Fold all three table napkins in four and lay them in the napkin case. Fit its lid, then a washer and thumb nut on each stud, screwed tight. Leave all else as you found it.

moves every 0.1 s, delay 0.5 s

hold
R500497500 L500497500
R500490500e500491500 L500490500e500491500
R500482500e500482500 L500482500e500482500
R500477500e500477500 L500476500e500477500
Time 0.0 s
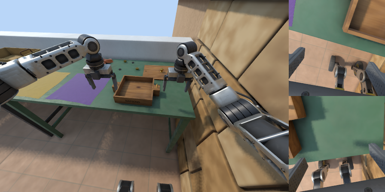C545 R540596350500600500600500494110e571568290 L445590347500600500600500494110e398544293 E504545

R500476500e500477501 L500476500e500477500
R500477500e500479501 L500478500e500479500
R500483500e500482500 L500483500e500482500
R500491500e500487498 L500491500e500487500
hold
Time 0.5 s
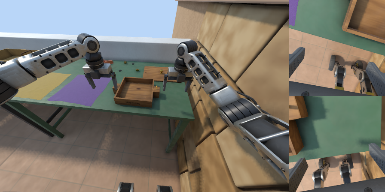C545 R540595350500600500600500494110e571568290 L445589347500600500600500494110e398544293 E504545

hold
hold
hold
hold
E512501
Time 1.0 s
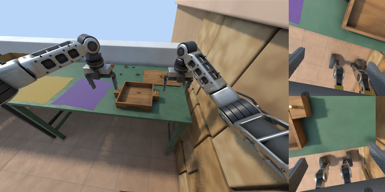C545 R540596350500600500600500494110e571569290 L445590347500600500600500494110e398544293 E504545

E537502
E567503
E585504
E582504
E557503
hold
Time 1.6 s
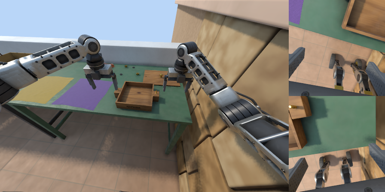C546 R543596348500600500600500491110e573569288 L448590348500600500600500491110e400544295 E505545

hold
hold
hold
hold
hold
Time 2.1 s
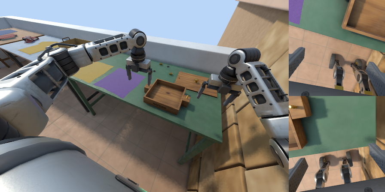C547 R585596323500600500589500455110e590568256 L496589358500600500589500455110e432543326 E527546

R498500496e504500497 L499500498
R495500491e509500493 L497500495
R491500484e514501487 L495499491
R488500477e517502482 L494499488
R486500473e517501481 L494500488
R500501500 L504500503
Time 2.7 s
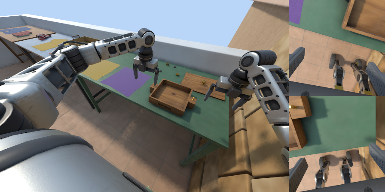C547 R587596321500600500588500453110e590568254 L499589358500600500588500453110e434543328 E528546

hold
hold
L500500500
hold
B500500501
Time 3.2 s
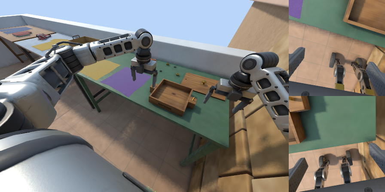C547 R584595317500600500588500453110e595568251 L497589354500600500588500453110e431544327 E528546

B501500505
B504500512
B506500519
B508500525
R499500500 L499500500 B510501532
B512501538
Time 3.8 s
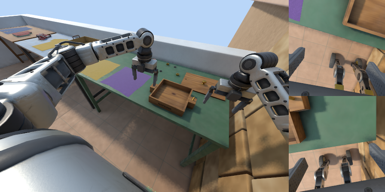C547 R584596317500600500588500453110e594568251 L498589355500600500588500453110e432544328 E528546

R499500501 B513500544
B515500550
B517501555
R499500501 B518501560
R499500501500499500500 L499500501 B519501565
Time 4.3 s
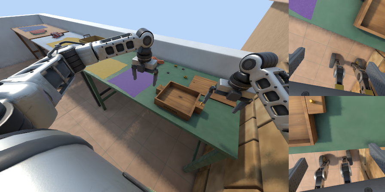C547 R584595317500600500588500453110e594568249 L497589355500600500588500453110e433544328 E528546

B521502569
B522502573
B523502576
B524501578
B525501580
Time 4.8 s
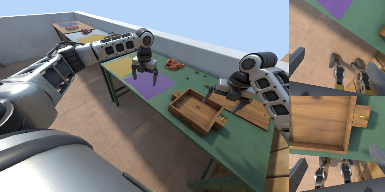C547 R584595317500600500589500454110e594568251 L497589355500600500588500453110e431544327 E528546

R500500501 B525502582
L499501500 B525502583
B525502583
B525502583
B525502582
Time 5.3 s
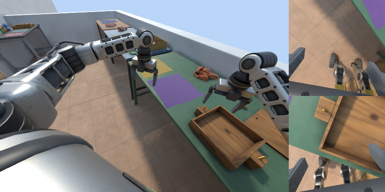C547 R584595317500600500589500454110e594568251 L497589355500600500588500453110e431544327 E528546

B525502581
B524502579
B523502577
B522502574
B521501570
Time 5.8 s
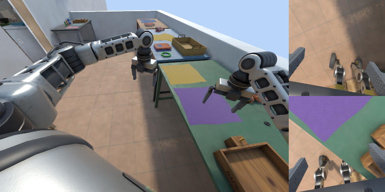C547 R584595317500600500589500454110e594568251 L497589355500600500588500453110e431544327 E528546

R500500499 B520501566
B519501562
B517501557
L500500500 B516501552
L501499499 B514501546
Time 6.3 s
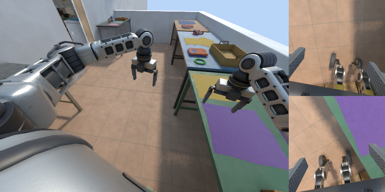C547 R584595317500600500589500454110e594568251 L497589355500600500588500453110e431544327 E528546

B512500540
B510500534
R501500499 B509500528
B507500521
L501500500 B504500514
